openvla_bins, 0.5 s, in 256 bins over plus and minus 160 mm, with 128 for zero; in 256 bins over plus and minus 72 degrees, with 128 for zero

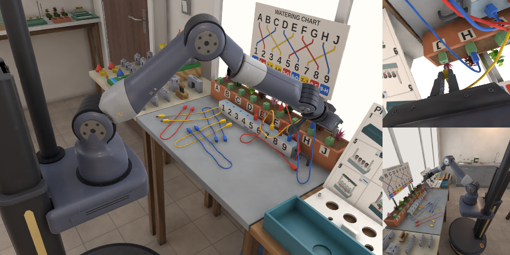R 457 5 1068, 63 39 68, -51 -46 73, 12. Base. Camera 1532, 1 -85 -53

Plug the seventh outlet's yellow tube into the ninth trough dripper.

127 135 132 128 128 128 0 128 128 128
